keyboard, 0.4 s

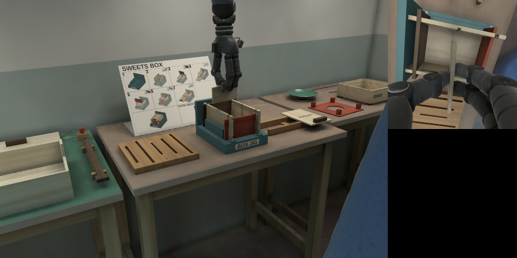R 101 258 1099, 1 100 -3, 56 -3 -83, 0, tips 0 -13 176, 15 9 177, -15 9 178. Base. Camera 467, -1 35 94, 100 4 0

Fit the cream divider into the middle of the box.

> d17 f14 w7 e6 thumb 0 -1 1
